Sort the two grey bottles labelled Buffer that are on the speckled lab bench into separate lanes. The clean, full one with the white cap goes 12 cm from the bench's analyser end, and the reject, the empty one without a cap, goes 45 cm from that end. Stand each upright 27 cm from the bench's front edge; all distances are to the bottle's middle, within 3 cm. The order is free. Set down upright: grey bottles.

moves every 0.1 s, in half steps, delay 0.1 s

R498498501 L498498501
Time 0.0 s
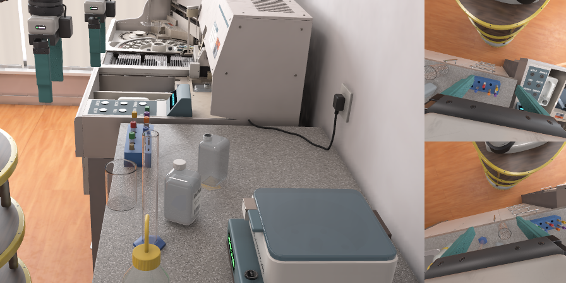C526 R425602507500600500493500600110e337528507 L434610588500600500494500600110e349530610

R512506509499502498500
R535516522499506496500
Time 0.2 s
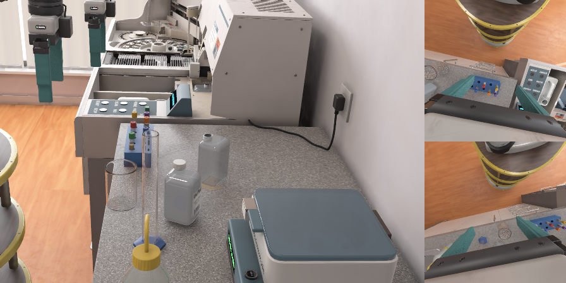C526 R426603507500600500494500600110e338528507 L434610588500600500494500600110e349530610

R561526536500510494500
R580534546499512492500
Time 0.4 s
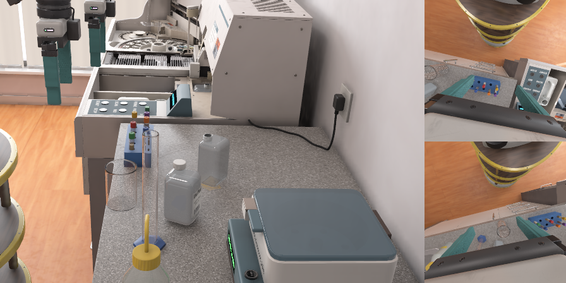C526 R433606511502600500498500600110e344529508 L434610588500600500494500600110e349530610

R588540550499512490500
R588540552499512490500 L496500501
